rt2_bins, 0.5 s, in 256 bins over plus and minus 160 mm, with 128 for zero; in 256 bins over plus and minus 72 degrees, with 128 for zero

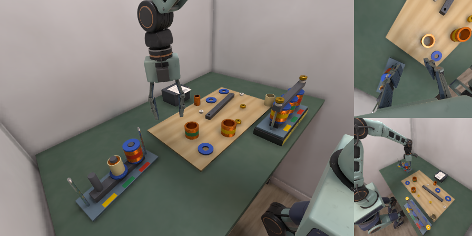R 520 99 970, 0 1 -100, -62 -78 -1, 72. Base. Camera 130 384 1276, 64 -52 -57, -68 -73 -9

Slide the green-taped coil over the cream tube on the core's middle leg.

0 121 59 87 128 129 130 122 128 128 128
